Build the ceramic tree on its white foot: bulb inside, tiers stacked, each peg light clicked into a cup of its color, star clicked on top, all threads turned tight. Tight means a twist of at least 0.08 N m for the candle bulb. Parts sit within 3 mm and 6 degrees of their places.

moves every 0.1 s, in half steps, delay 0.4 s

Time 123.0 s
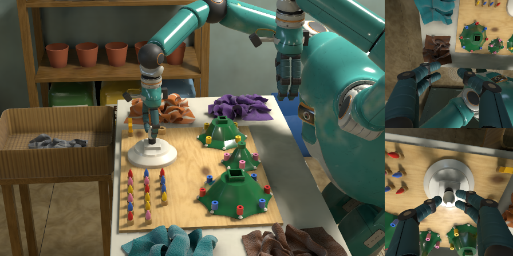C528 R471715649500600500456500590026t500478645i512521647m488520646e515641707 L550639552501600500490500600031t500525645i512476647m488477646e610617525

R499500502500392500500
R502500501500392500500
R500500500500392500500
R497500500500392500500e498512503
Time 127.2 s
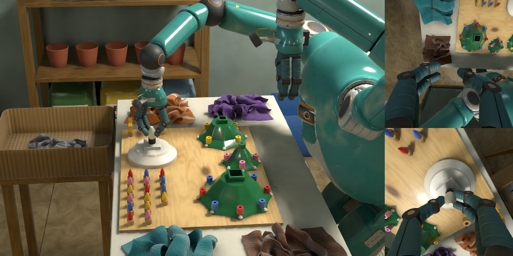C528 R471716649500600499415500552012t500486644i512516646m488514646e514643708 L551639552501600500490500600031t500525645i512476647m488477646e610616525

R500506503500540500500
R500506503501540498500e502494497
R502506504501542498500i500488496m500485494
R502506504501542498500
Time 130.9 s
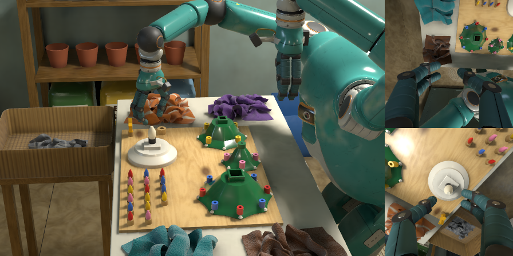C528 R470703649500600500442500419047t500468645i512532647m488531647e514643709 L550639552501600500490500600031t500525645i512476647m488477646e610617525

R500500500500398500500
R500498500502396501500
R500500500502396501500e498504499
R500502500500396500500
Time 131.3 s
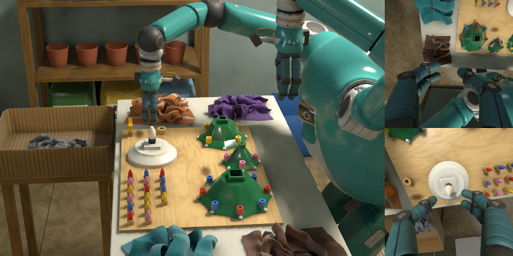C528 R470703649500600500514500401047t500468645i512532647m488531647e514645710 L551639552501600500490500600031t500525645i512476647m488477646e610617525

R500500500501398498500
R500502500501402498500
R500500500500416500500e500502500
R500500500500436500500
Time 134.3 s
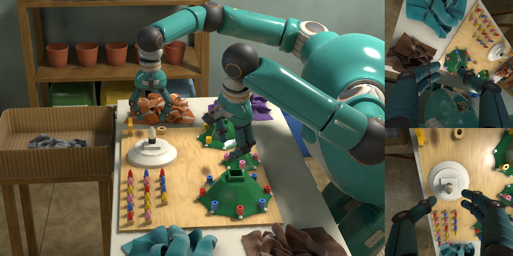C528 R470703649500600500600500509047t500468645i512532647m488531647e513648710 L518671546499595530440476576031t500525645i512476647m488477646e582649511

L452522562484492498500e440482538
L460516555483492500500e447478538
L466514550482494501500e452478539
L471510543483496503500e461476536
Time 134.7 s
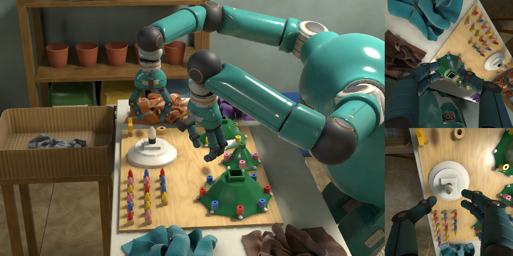C528 R470703649500600500600500509046t500468645i512532647m488531647e513648710 L505680559503597523433485573031t500525645i512476647m488477646e565649517

L475506534485496504500e469478532
L481502526488496503500e480480525
L486502519490498503500e483488520
L492500514493498502500e489488515
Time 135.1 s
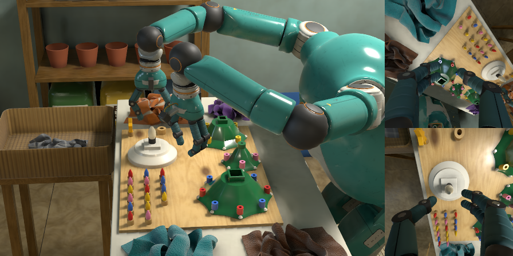C528 R470703649500600500600500509046t500468645i512532647m488531647e513648710 L496684572503600508429496571031t500525645i512476647m488477646e555644526

L495500506
hold
hold
hold
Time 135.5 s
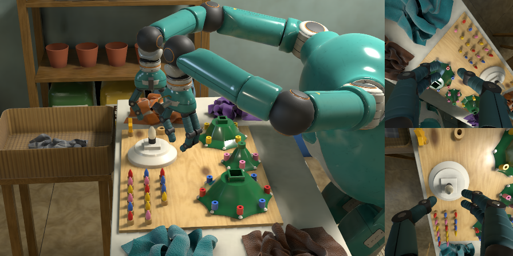C528 R470703649500600500600500509046t500468645i512532647m488531647e513648710 L493684576501600501428500569031t500525645i512476647m488477646e551641530

R500490500 L494500508500498500500
R502474504 L483502520501494498500
R504454515 L466508537504490495500
R506440532 L456520547506484492500
R514446559 L462552542507480490500
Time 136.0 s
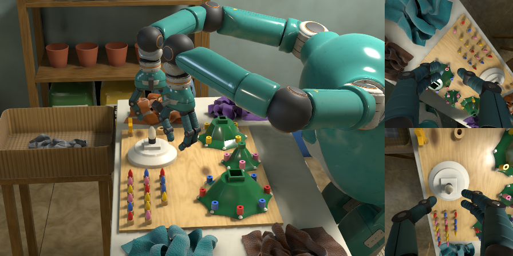C528 R470703649500600500600500509046t500468645i512532647m488531647e513648710 L492684576500600500428500569031t500525645i512476647m488477646e550641531

R520464581e523478581 L473582530507476490500
R523482594e527482589 L484598515507474488500
R524494596 L490598507507476488500
R524500596 L495594504505480489500
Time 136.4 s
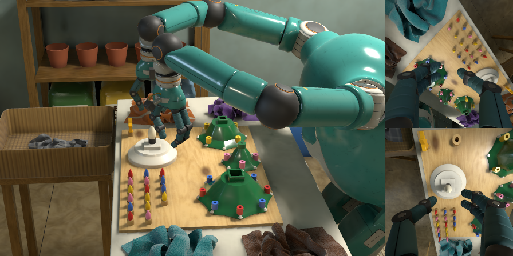C528 R472691656500600500600500509047t500468645i512532647m488531647e515643716 L484689585505600504420502560031t500525645i512476647m488477646e542643539

R524500596 L496584502503484492500
R525500598 L497562500501490496500
R525500598 L500538500501496498500
R525500598e553498570 L500516500
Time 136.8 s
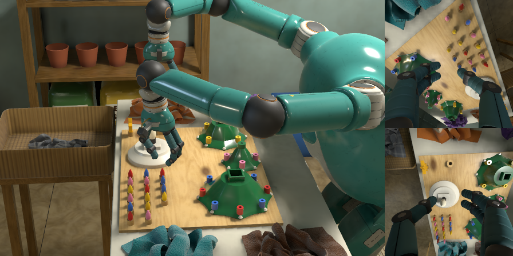C528 R477689677500600500600500509047t500468645i512532647m488531647e522641735 L482710588513599510411507546031t500525645i512476647m488477646e538653541

R524500596e556496566
R524500596
R524500596
R524500596
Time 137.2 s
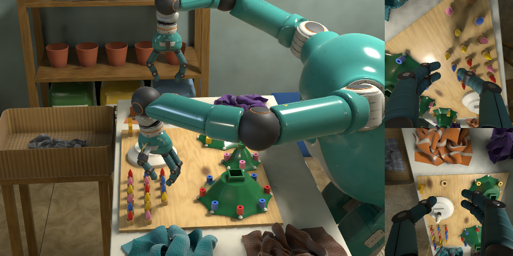C528 R483689698500600500600500509047t500468645i512532647m488531647e532642752 L482720588515598512410509542031t500525645i512476647m488477646e537658541

R524500596
R524500596
R524500596
R521500590
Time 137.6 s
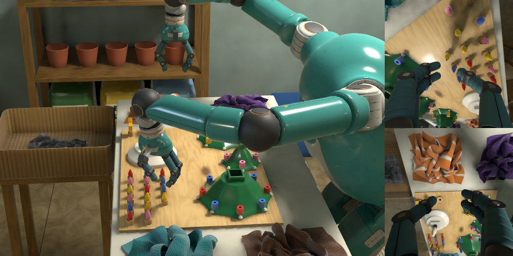C528 R487689716500600500600500509047t500468645i512532647m488531647e545643765 L482720588515598512410509542031t500525645i512476647m488477646e537658541

R519500579
R513500557
R508500536
R503500517
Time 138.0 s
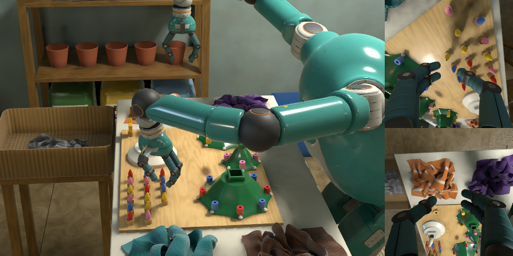C528 R493689737500600499600500509047t500468645i512532647m488531647e558644773 L482720588515598512410508542031t500525645i512476647m488477646e537658541

hold
R500500500
hold
L501502498t500496500i500504500m500503500
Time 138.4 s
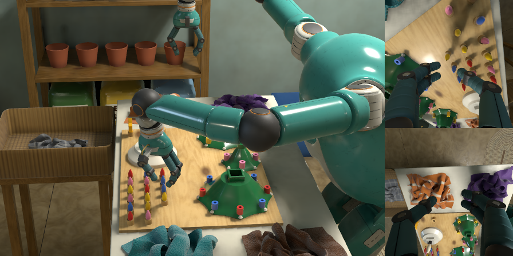C528 R496689747500600500600500509047t500468645i512532647m488531647e563644776 L482720588515598512410509542031t500525645i512476647m488477646e537658541

L505514496t500495500i500505500m500504500
L509526494i500505500
L508540493t500495500i500505500m500504500
L504544495t500495500i500505500m500504500
L501538498t500495500i500505500m500504500
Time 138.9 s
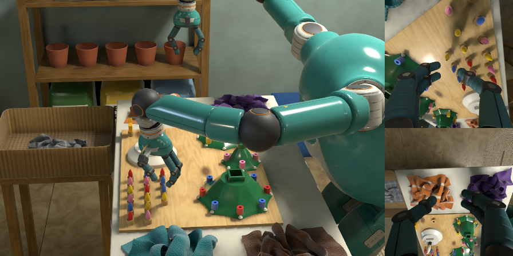C528 R496689748500600500600500509047t500468645i512532647m488531647e563644776 L482721588515598512410508542027t500522645i512479647m488478646e537658541

L500526500t500495500i500505500m500504500
Lt500495500i500505500m500504500
L500504500t500495500i500505500m500504500
Lt500495500i500506500m500504500
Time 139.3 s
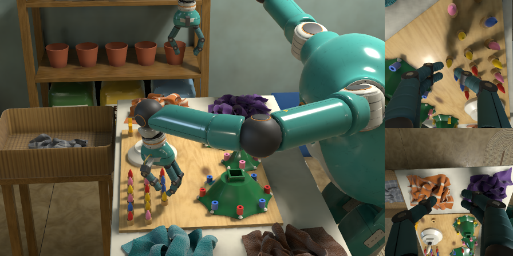C528 R496689748500600500600500509047t500468645i512532647m488531647e563644776 L484729587515598512410509542016t500517645i512484647m488483646e538662540

Lt500501500i500501499m500504500
Li500500499m500504500
L500498500t500501499m500504500
L500486500m500504501
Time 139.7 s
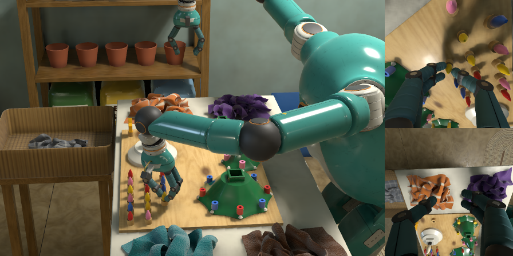C528 R496689748500600500600500509047t500468645i512532647m488531647e563644776 L483731587515598512410508542008t500512646i512488647m488487646e538663540

L502470504500496500500m500504500
L507450518500486500500m500502500e503468500
L510436537498478499500t500493497i500506498m500504497
L517448565498470499500t500489495i500509496m500507496
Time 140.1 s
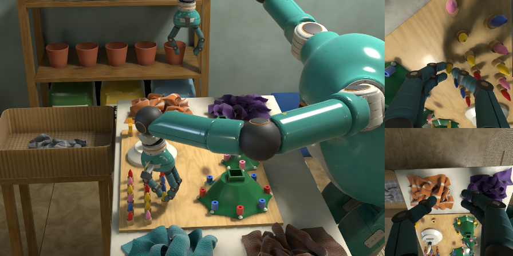C528 R495689748500600500600500509047t500468645i512532647m488531647e563644776 L484730587515598512410509542007t500514645i512488647m488491646e538663540

R500500500 L524472586500464497500t500492497i500507498m500504498
L527490592500462497500i500508497m500503499
L526496590500462497500
L525500588498462496500t500494498i500510496
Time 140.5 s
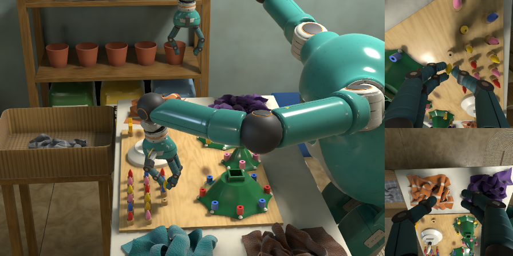C528 R496689748500600500600500509047t500468645i512532647m488531647e563644776 L485719592513598513405509531003t500512644i512488646m488495645e537656541

L524500586501462496500m500502499
L523500584501460496500t500493497i500511496
L523500584501460496500e483488540
L524500582501462496500t500492497m500502499
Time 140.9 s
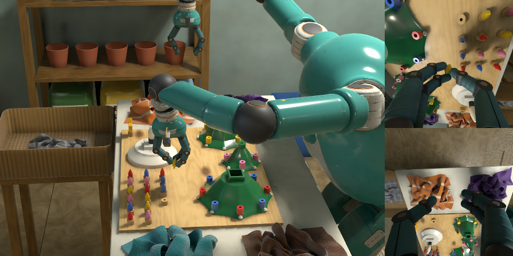C528 R496689748500600500600500509047t500468645i512532647m488531647e563644776 L491717611511598515401511503000t500510644i512488647m488498644e533655548

L524500582501462496500i500512496m500503499
L523502581501462496500i500512495
L522500583502462497500t500491497i500513495m500503499
L523500584501462496500t500490496m500503499
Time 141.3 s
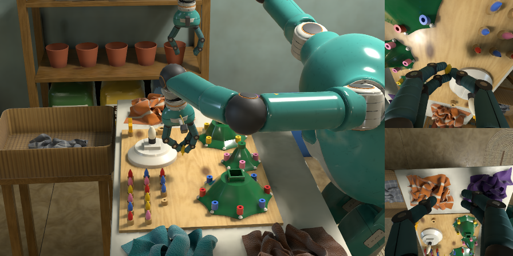C528 R496689748500600500600500509047t500468645i512532647m488531647e563644776 L496717630509598518404513475000t500510644i512488647m488499644e529653557

L523498584501462496500i500514494m500504498
L524498586504462495500t500489495i500515494
L525500588504462495500m500505498
L527500592502462494500
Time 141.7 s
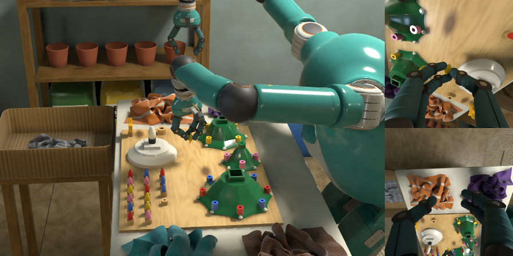C528 R496689748500600500600500509047t500468645i512532647m488531647e563644776 L501717647507598520415516450000t500509644i512488647m488500644e526652569

L528500594502462494500t500488495i500516493
L527500596504464495500t500488494m500505498
L524502586504470495500i500517493
L516506559502482497500t500487494m500505497
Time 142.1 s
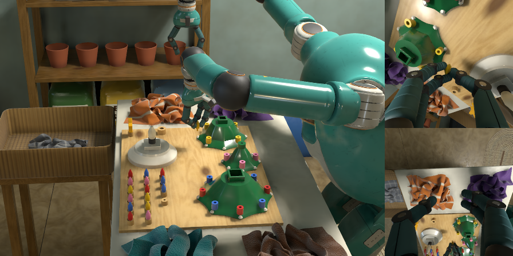C528 R496689748500600500600500509047t500468645i512532647m488531647e563644776 L506717666504597523433520428000t500509644i512488647m488500643e524650583

L509510531501492498500i500518492m500506497
hold
Lt500486493
Lm500506497
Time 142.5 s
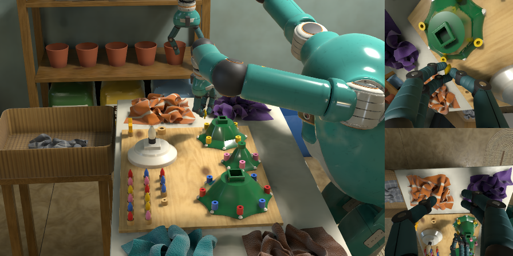C528 R496689748500600500600500509047t500468645i512532647m488531647e563644776 L512718686502597525453523415000t500509644i512488647m488501644e525650598

L500500500t500485493i500519492
Li500519491m500507496
hold
Lt500484492i500520490
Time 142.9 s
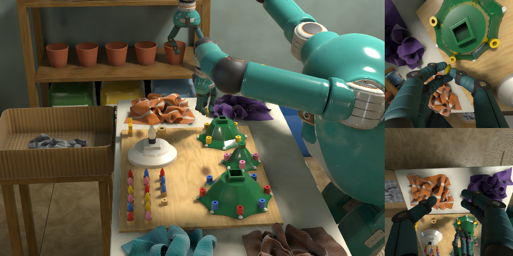C528 R496689748500600500600500509047t500468645i512532647m488531647e563644776 L512718687502597525454523414000t500509644i512489647m488501643e525651600

hold
L500502500
L502510497500500503500
L504520495
L502524497500500503500e500502497
L500524497
L500520500
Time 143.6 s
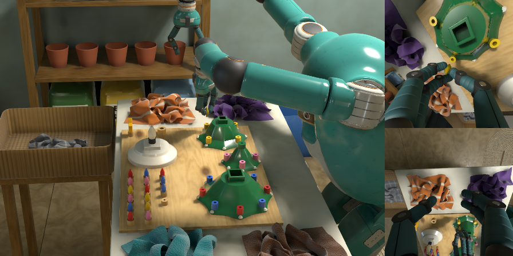C528 R496689748500600500600500509047t500468645i512532647m488531647e563644776 L512719687502597525454523414000t500509644i512489647m488502643e525651600

L500520500
L499518502
L500518500
L500524500
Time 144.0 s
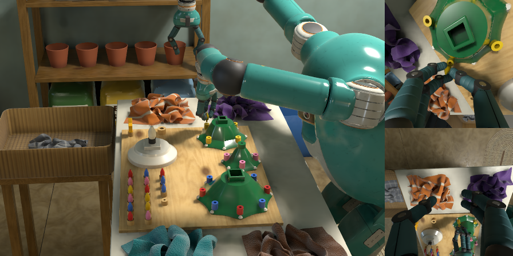C528 R496689748500600500600500509047t500468645i512532647m488531647e563643776 L513724687500597525454523414000t500509644i512489647m488502643e524652599

L500528500
L500522500
Lt500486493i500521490
L500520500t500484492i500518493
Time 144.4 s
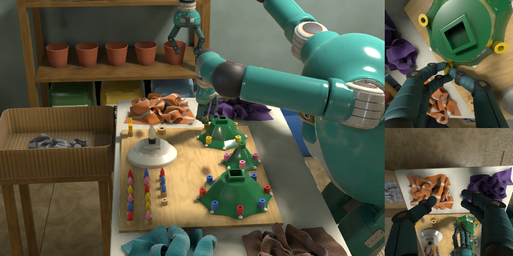C528 R496689748500600500600500509047t500468645i512532647m488531647e563643776 L512727687500597526454523414000t500508644i512489647m488502643e524654600

hold
Lt500488494i500514495m500506497
L500514500t500496498i500505498m500502499
L500510500t500501500i500500499m500499500
L502504501t500503501i500499500m500498500
L502496501t500503500i500498500m500497500
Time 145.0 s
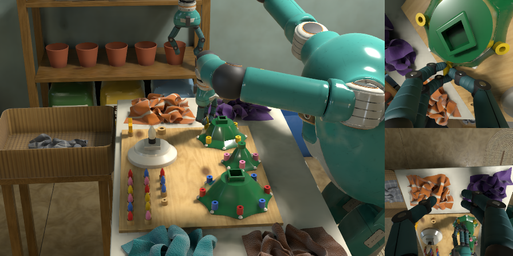C528 R496689747500600500600500509047t500468645i512532647m488531647e563643776 L512728687500597526454523414000t500507643i512487647m488501643e524655599

L500482500t500504500i500496500m500496500
L498470499t500510501i500490500m500485502
L490458483499506502500t500510501m500483502
L478454462499512502500t500508501i500496500m500484502
L463468436499518504500t500505501m500490502
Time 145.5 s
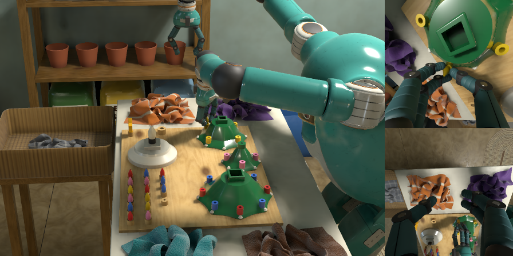C528 R496689748500600500600500509047t500468645i512532647m488531647e563643776 L512726687500597525454523414004t500511644i512484646m488498643e524654600

L452486416499524504500i500502500
L448496408496530505500
L447500407496532505500
L448502408496532505500
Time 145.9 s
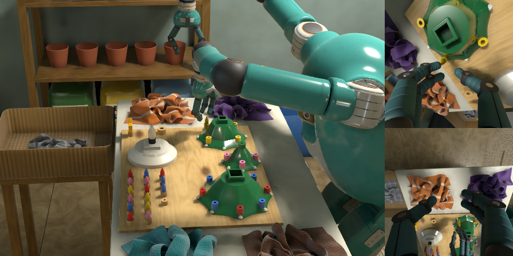C528 R496689748500600500600500509047t500468645i512532647m488531647e563643776 L507718677500597525445521419024t500521645i512478646m488481646e524650592

L448500408498532506500
L446500408498534506500
L446500408498534503500
L448500408498536503500
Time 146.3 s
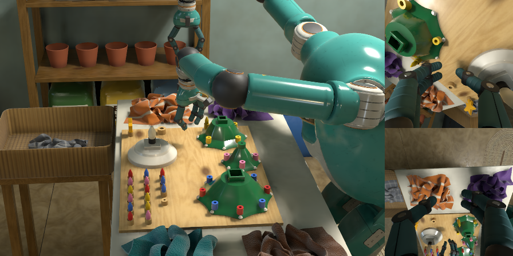C528 R496689748500600500600500509047t500468645i512532647m488531647e563643776 L497718659503597523429518432025t500522645i512479646m488480647e524652577

L448500408498536506500
L448500408498536506500
L448500408498534506500
L447500410499534504500
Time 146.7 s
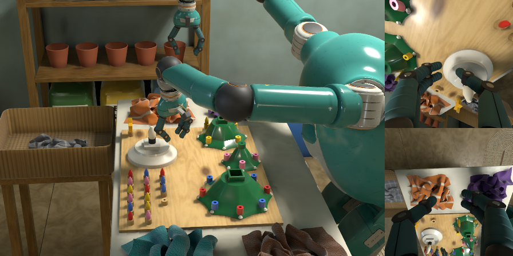C528 R496689748500600500600500509047t500468645i512532647m488531647e563643776 L484718637505598521412515455025t500522645i512479646m488480647e526655566

L447500407499532504500
L448502408498532503500
L449504411498530503500
L453514419499528504500
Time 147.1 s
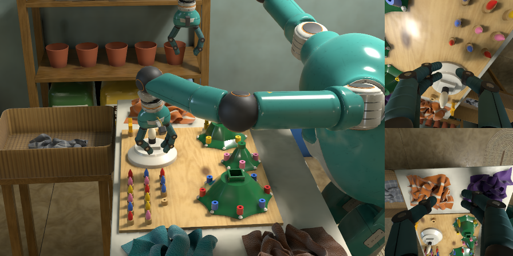C528 R496689748500600500600500509047t500468645i512532647m488531647e563643776 L474718620507598519404512475025t500522645i512479646m488480647e527657560

L460524429500524503500
L476528455499514502500
L489526482
L495518496499502502500
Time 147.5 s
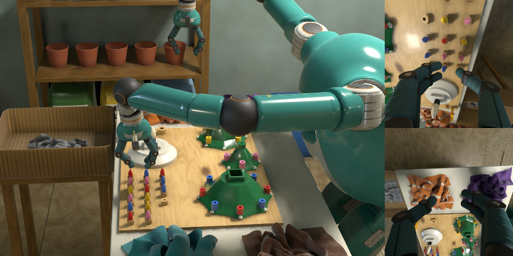C528 R496689748500600500600500509047t500468645i512532647m488531647e563643776 L463719601509598518400509497025t500522645i512479646m488480647e527660561

hold
hold
hold
hold
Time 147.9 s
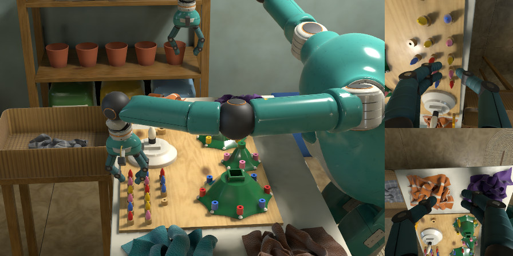C528 R496689748500600500600500509047t500468645i512532647m488531647e563643776 L460724595509598517400509503025t500522645i512479646m488480647e526663563

L502516501t500495500i500504500m500505500
L502530501
L500532500t500495500i500504500m500505500
L498522499t500495500i500505500m500505500
L500512500t500495500m500505500
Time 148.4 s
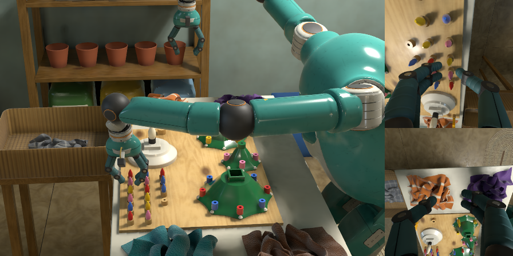C528 R496689748500600500600500509047t500468645i512532647m488531647e563643776 L460725595509598517400509504024t500521645i512480646m488480647e526664563

Lt500495500i500505500m500505500
Lt500495500i500505500m500505500
Lt500495500i500505500m500505500
L500500500t500500499i500499500m500505500
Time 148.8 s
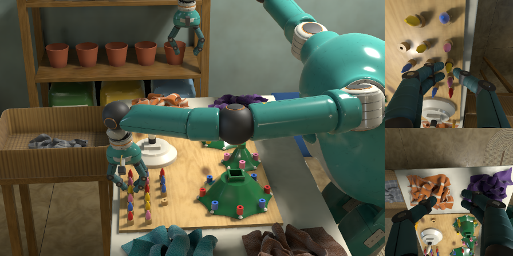C528 R496689748500600500600500509047t500468645i512532647m488531647e563643776 L460730595509598517400509504012t500515645i512485646m488486647e526666563

L500498500t500501500i500499500m500506500
L500488500t500492497i500507498m500505498
L502470501t500484493i500513495m500509495
L504442505500502500500t500479490i500518493m500512493
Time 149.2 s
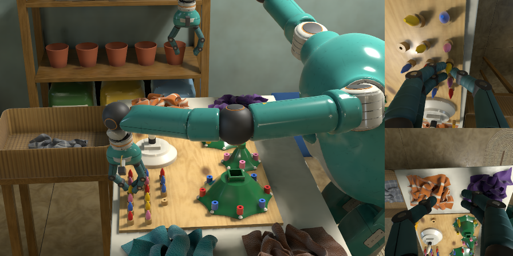C528 R496689748500600500600500509047t500468645i512532647m488531647e563643776 L460730595509598517400509504005t500511646i512487647m488492647e526666563

L511422513498506499500t500482491i500518492
L524416532497508498500i500520492
L541428552497508498500i500521491
L555456570497510498500
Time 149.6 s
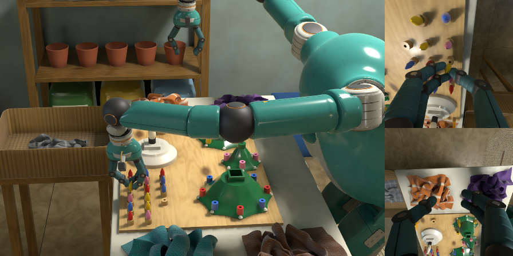C528 R496689748500600500600500509047t500468645i512532647m488531647e563643776 L460724595509598517400509504000t500507644i512487647m488499644e526663563

L564482579497510498500e504478495
L566496586498512496500e502484504
L568500587498512496500e498488513
L568500587498512496500
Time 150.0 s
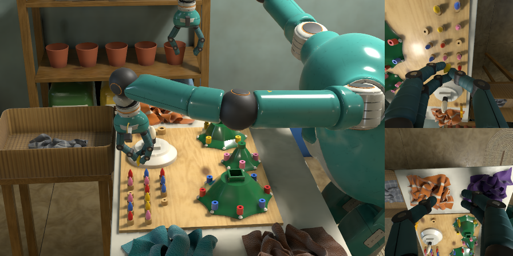C528 R496689748500600500600500509047t500468645i512532647m488531647e563643776 L470709607511598513401510511000t500507644i512486647m488500643e527655561

L568500587498512496500
L566500586498512496500
L566500586497512498500
L566500586498512496500
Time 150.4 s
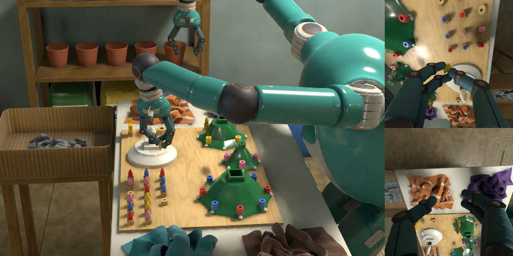C528 R496689748500600500600500509047t500468645i512532647m488531647e563644776 L485709626515598510403513519000t500507644i512487647m488500643e527652564

L568500584498512496500
L568500587498512496500
L568500587498512496500
L568500587498510496500t500485492i500522490
